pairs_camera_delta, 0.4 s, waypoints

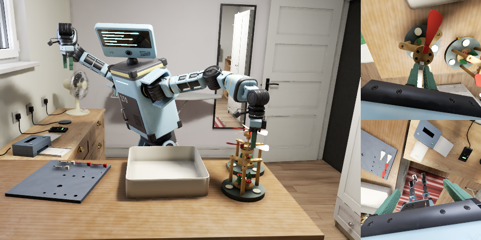R -647 -305 1685, -3 96 27, -58 -24 78, 110. L 320 106 1283, -3 96 26, 25 -25 94, 14. Base. Camera 666, 3 -96 -27

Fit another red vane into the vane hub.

R: position x=+0 y=+0 z=+0 | L: position x=-29 y=-36 z=-2 rotation rx=-0.2 ry=+7.1 rz=+1.9 grip=+15 | base forward=+0 left=+0 turn_left=+0.0
